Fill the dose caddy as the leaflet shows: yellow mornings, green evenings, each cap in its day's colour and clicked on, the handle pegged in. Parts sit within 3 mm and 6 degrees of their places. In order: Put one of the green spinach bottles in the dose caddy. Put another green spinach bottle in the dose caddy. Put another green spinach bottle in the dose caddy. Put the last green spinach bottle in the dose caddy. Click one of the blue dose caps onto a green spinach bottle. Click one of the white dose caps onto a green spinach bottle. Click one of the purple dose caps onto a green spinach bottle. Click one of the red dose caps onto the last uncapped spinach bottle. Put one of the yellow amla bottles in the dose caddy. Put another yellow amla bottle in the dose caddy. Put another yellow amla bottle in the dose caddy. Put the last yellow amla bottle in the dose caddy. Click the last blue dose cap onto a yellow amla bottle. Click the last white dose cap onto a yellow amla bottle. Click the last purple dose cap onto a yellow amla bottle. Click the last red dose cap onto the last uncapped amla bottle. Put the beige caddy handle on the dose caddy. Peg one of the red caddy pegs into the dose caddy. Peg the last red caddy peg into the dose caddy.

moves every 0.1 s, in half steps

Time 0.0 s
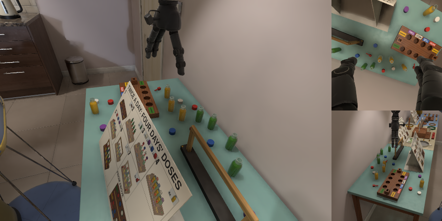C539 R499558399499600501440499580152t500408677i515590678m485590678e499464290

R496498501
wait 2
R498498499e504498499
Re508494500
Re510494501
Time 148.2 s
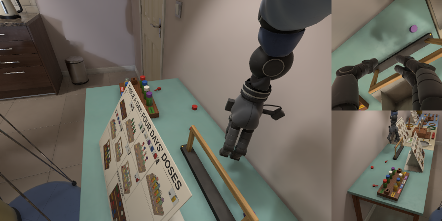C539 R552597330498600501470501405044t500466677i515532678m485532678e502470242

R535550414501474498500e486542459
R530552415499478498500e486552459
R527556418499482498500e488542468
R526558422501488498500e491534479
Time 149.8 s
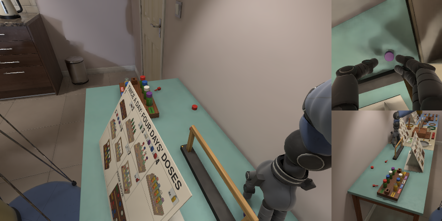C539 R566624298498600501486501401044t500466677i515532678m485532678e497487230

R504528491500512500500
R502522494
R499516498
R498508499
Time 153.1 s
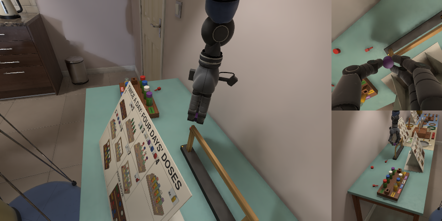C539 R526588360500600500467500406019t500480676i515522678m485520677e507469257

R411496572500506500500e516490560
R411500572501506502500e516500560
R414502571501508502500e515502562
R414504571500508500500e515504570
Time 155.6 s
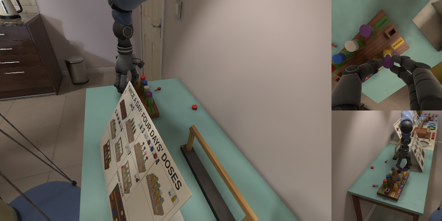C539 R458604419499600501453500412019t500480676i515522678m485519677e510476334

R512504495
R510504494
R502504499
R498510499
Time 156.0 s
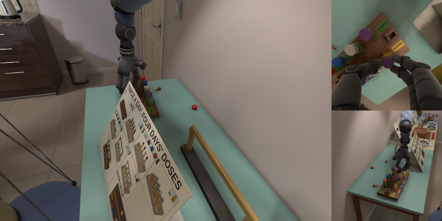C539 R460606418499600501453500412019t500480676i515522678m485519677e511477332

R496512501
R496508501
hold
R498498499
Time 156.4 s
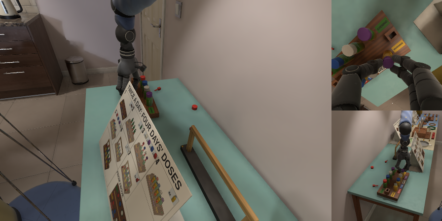C539 R460608418499600500453500412019t500480676i515522678m485519677e511479332

hold
hold
R498506501
R498514501
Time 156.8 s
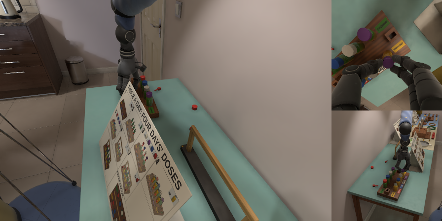C539 R460608418499600501453500412019t500480676i515522678m485519677e511479332

R498514499
R498506499
R496504499
R496502499
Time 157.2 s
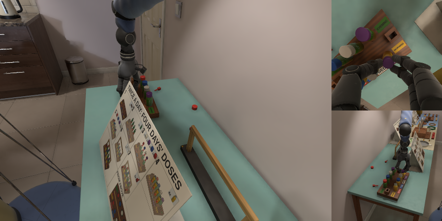C539 R460610418499600500453500412018t500480676i515522677m485519677e511480333

R498490499
R498480501
R496480501
R496484499
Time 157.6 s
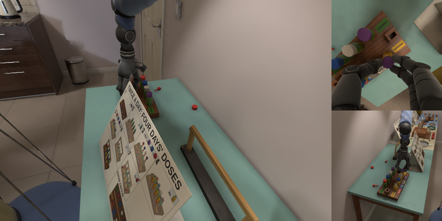C539 R460608418499600501453500412018t500480676i515522678m485519677e511479332

hold
hold
hold
hold
hold
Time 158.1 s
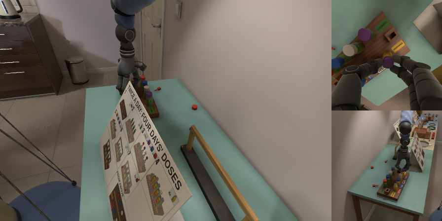C539 R460607418499600501453500412018t500480676i515522678m485519677e511478332

R496508501t500509497i500491497m500493498
R496518501t500499500i500499500m500499500e502508501
R498514501t500499500i500501500m500501500e502508499
Rt500498500i500503500m500503500e501506498
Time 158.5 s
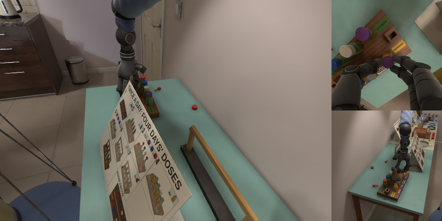C539 R460610418499600500453500412021t500478676i515522678m485520677e511479333

Rt500497500i500504500m500504500
Rt500492500i500508500m500509500
Rt500490500i500510500m500512500
Ri500506500m500509500
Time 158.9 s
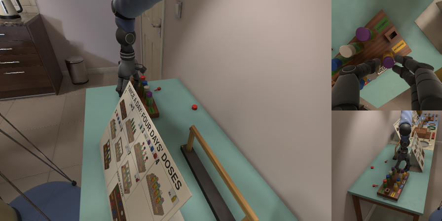C539 R460610418499600501453500412032t500472676i515528678m485526678e511480333

Rm500504500
R498494499
R502480499
R512464501500502500500
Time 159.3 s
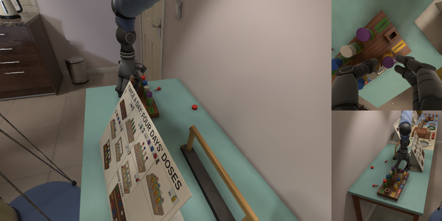C539 R461608418499600501453500412044t500466676i515533678m485532678e511479332

R537456501500508500500
R562458501500518500500
R586468504500538500500e506484462
R597482507500556500500
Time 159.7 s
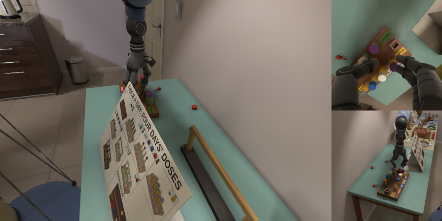C539 R473600419499600501440500420044t500466676i515533678m485532678e512474325

R603496510500568500500
R604506513498574499500
R604512514499576498500
R601518516499576498500e501510504
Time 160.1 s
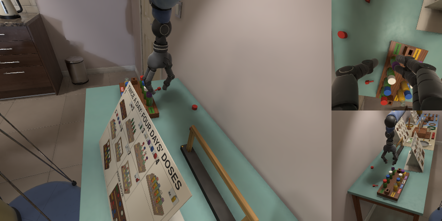C539 R497602421498600500408498462044t500466676i515533678m485532678e513478321

R600524513501578498500e496496514
R599524515501576496500
R598530513499576496500
R599530515499576498500
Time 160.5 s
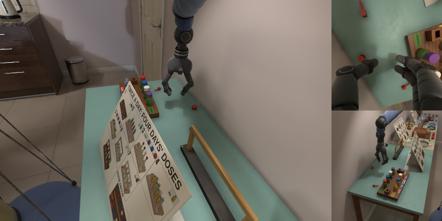C539 R516607424498600500401498512044t500466676i515533678m485532678e513481323

R595536514501566498500
R589538515501554496500e498542531
R576538511501534496500
R557538511501516496500
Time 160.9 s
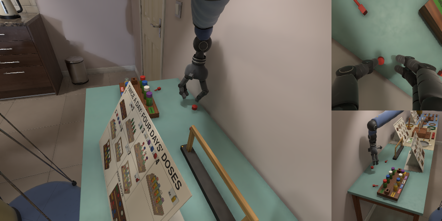C539 R539616427498600500417498556044t500466676i515533678m485532678e512489329

R533532507501506496500
R515518504
R504508501
hold
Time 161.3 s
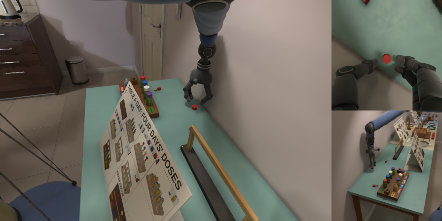C539 R544622428499600500419499559044t500466676i515533678m485532678e511493332

hold
hold
hold
R498508501t500502500i500498500m500498500
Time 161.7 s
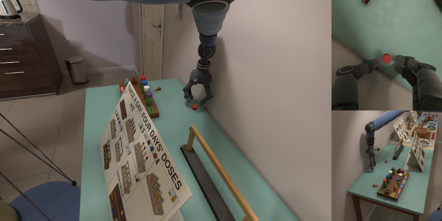C539 R544622428499600500419499558044t500466676i515533678m485532678e511493332

R499520502t500503500i500497500
R501532502t500501500i500498500
R501536504t500504499i500497499m500497499
R498530501t500499500i500500501m500500501
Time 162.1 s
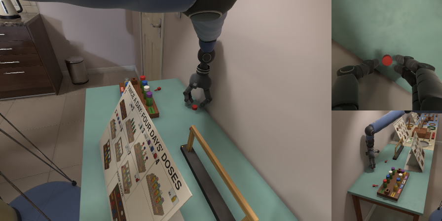C539 R545629429499600500419499558039t500469676i515530678m485530677e510498334

R498518499i500500501
R498506499t500498501i500501501m500501501
hold
hold
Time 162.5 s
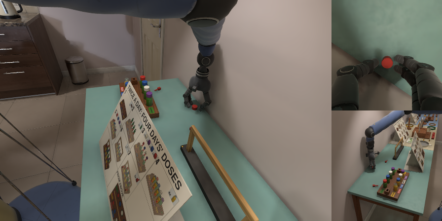C539 R545632429499600500419499558040t500468677i515530678m485531678e510499335

R496500499t500508500i500491500m500491500
R499502498t500512500i500487500m500488500
R499502498t500512500m500487500
Rt500505499i500495499m500496499
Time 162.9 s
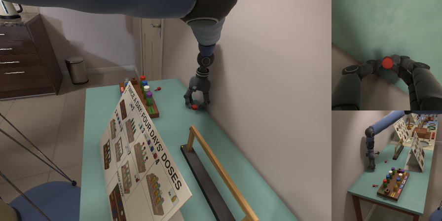C539 R545632428499600501419499558022t500477677i515522679m485520679e510500335

Rt500512495i500491496m500492496
Rt500519491i500485493m500487494
Rt500520491i500484494m500486494
Rm500486495
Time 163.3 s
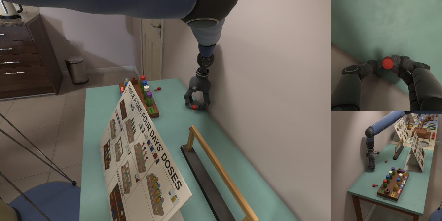C539 R545632428500600500419499558018t500479675i515520677m485519677e510500335

R494496500
R487480503
R473462508e503480505
R448444518
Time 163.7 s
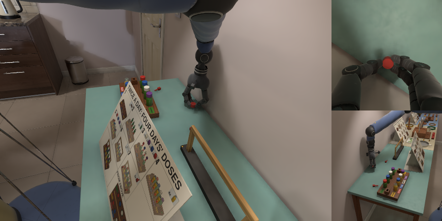C539 R541627430500600501419499558018t500479675i515520677m485519677e511497334

R421438527
R407440532500498500500
R400450534498496501500
R400456534498496501500
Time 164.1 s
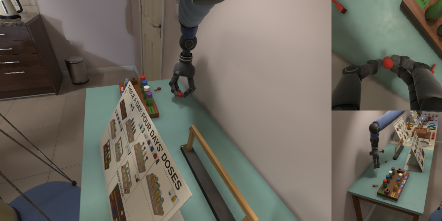C539 R522615436500600501418500557018t500479675i515520677m485519677e511491334

R399456538499496502500
R398458536499496502500
R396460535499496502500e484440547
R398460534498496501500e480438555
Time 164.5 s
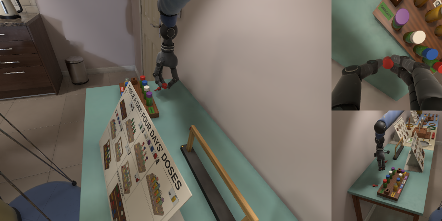C539 R500607444500600501416500554018t500479675i515520677m485519677e509484341

R398456536498496499500e478446554
R396464535499496502500e475454556
R397464537499496502500
R395474537499496502500
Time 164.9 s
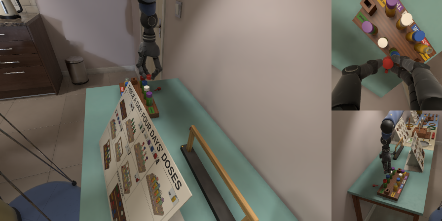C539 R478599451500600500415500552018t500479675i515520677m485519677e503473352

R395482539500496500500
R393492538e471504563
R397502537500498500500e469508564
R411514533e473518555
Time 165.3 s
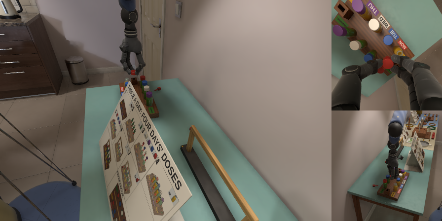C539 R456599459500600500414500550018t500479675i515520677m485519677e497473365

R432526524499498502500e478526544
R462524513
R484518504
R494510500
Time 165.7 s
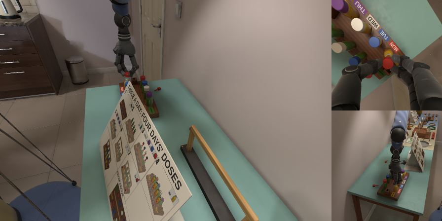C539 R449604462499600500413499550018t500479675i515520677m485519677e494477371

R496506501
hold
hold
R496498501
hold
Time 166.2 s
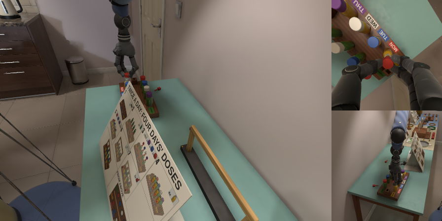C539 R449605462499600500413499550018t500479675i515520677m485519677e494478372

hold
hold
R493502494499500498500
R488504489497500495500
R490504491497500495500
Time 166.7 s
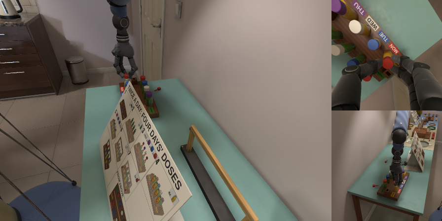C539 R448606460501600499413501550018t500479675i515520677m485519677e494478373

R494504498
R498510501
R498512499
R498508499
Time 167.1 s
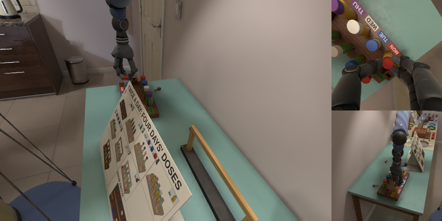C539 R448608460502600498413502550018t500479675i515520677m485519677e493479374

hold
hold
hold
R496506499
R498514499
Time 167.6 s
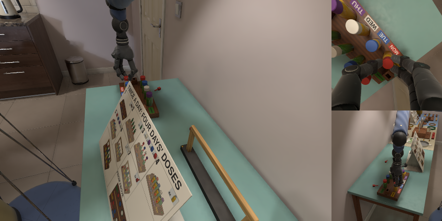C539 R448609460502600499413502550018t500479675i515520677m485519677e493480374

R498514501
R498508501
hold
R496502499
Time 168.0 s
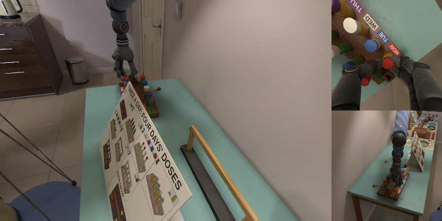C539 R448610461502600499413502550018t500479675i515520677m485519677e493481374

R496492499
R496482499
R496480499
R496484499
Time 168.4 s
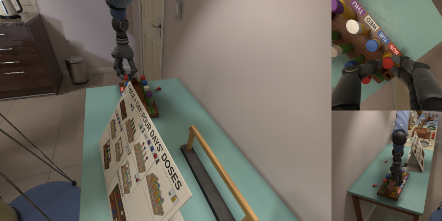C539 R447608460502600499413502550018t500479675i515520677m485519677e493480373

hold
hold
R498496501
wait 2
R498496499
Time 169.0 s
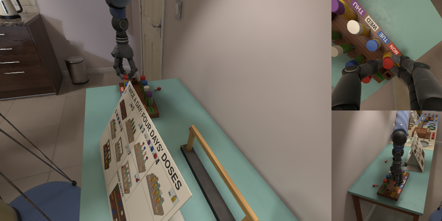C539 R447607460502600499413502550018t500479675i515520677m485519677e493479373

R498494499
hold
hold
hold
R498492501
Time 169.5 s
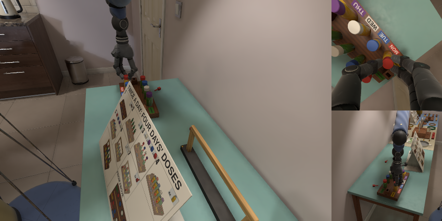C539 R448607460502600499413502550018t500479675i515520677m485519677e493479373

R498490501
R499490504
R500492506
hold
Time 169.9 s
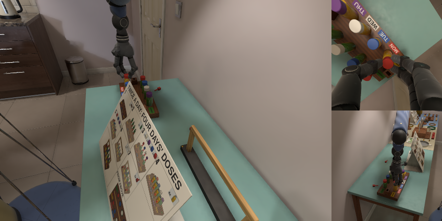C539 R448606461502600499413502550018t500479675i515520677m485519677e493478373

R499496504
hold
hold
hold
R495502497
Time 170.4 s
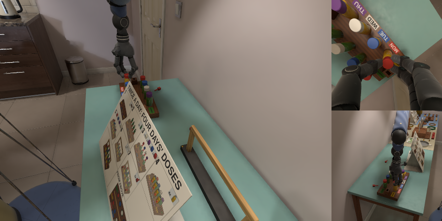C539 R448606461502600499413502550018t500479675i515520677m485519677e493478374

R494508492
R494512492
R497512497
R498508501
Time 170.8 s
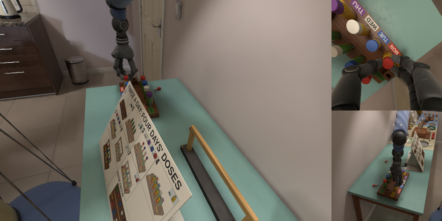C539 R448609460502600499413502550018t500479675i515520677m485519677e493480373

hold
hold
R496496499
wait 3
R498504499t500509497i500492498m500493498e499502502
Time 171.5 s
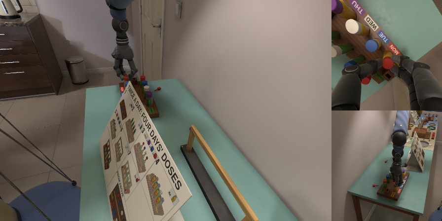C539 R448609460502600499413502550018t500479675i515520677m485519677e493480374

R498508499t500499500i500499500m500499500e499504502
R496506501t500499500i500501500m500501500
Rt500498500i500503500m500503500
R498498499t500497500i500504500m500504500
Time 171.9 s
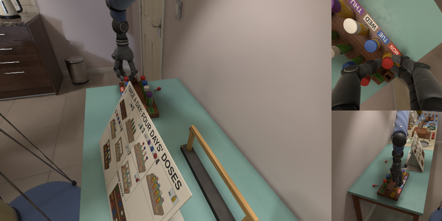C539 R447610460502600499413502550022t500477676i515522678m485521677e493480374

Rt500492500i500509500m500510500
Rt500490500i500509500m500510500
hold
Ri500504500
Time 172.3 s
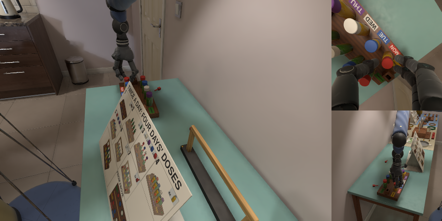C539 R448610460502600499413502550041t500467676i515531678m485531677e493481374

R498488499t500496501i500505500m500505501
R499470496
R504456486500498500500e504454486
R512450470500494500500m500501500e504428478
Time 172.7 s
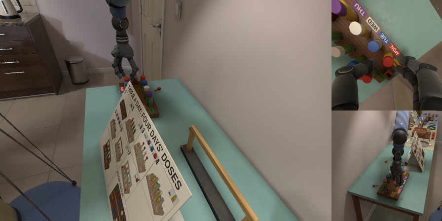C539 R448607460502600499413502550049t500464677i515535678m485535678e493476372

R521452450500484500500e519434451
R531464427499472502500e531454429
R539476413499462502500
R544484410499458502500
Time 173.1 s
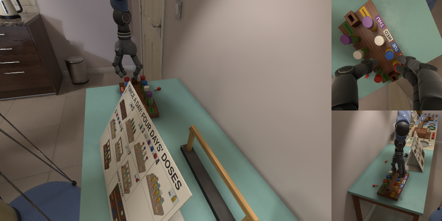C539 R455598445502600500405502532049t500464677i515536678m485535678e499463358

R544492410499456502500e543500399
R544498410499454502500
R544502410499456502500
R541506412499456502500
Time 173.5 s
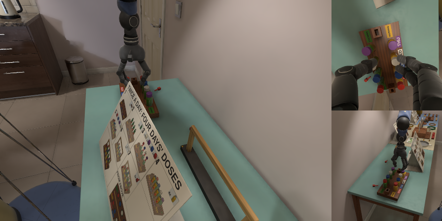C539 R465597425500600501400500499049t500464677i515536678m485535678e507462337

R538514419498460501500e522502417
R530524431498470501500e515506436
R522534448498480501500
R513544466500490500500
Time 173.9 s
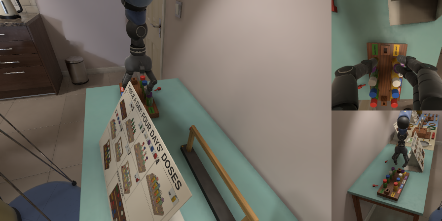C539 R473603410499600501403499475049t500464677i515536678m485535678e511464322

R505542483500496500500
R500528492
R499514498
hold
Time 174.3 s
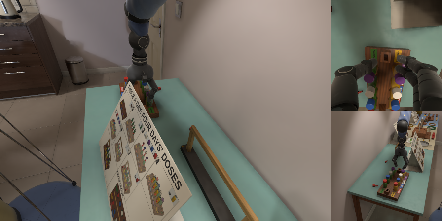C539 R474610407499600500404499473049t500464677i515536678m485535678e512469321

R496500499
R498498499
hold
hold
hold
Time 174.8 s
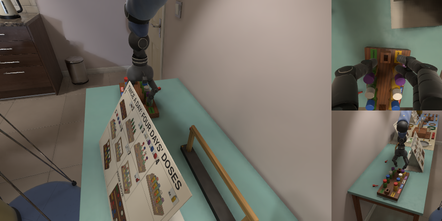C539 R474610407499600501404499473049t500464677i515536678m485535678e512469321

R498510499t500502500i500499500m500499500
R501524498t500506498i500496499m500495499
R502540499t500502500i500499500m500498500e502528509
R502548501t500506499i500495499m500495499e504530507
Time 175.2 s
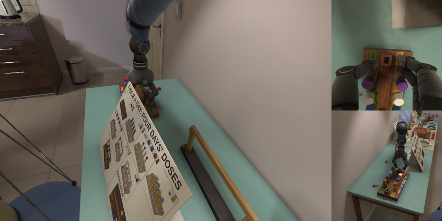C539 R475615407499600500404499473043t500467676i515533677m485532678e512472322

R498540501t500498501i500500501m500501501
R498522499m500501500
R496510499
hold
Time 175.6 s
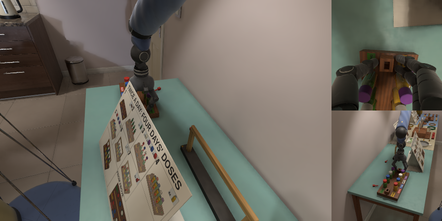C539 R475622407499600500404499473045t500466677i515533678m485533678e512476323

hold
hold
Rt500505500i500494500m500495500
hold
Rt500505500i500494500
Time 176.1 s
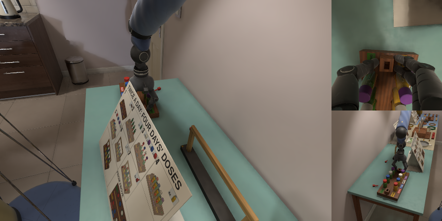C539 R475622407499600501404499473038t500469677i515530678m485530678e512476323

Rt500505500i500494500m500496500
Rt500505500i500494500m500496500
Rt500501500i500494500m500496500
Ri500499499m500496500
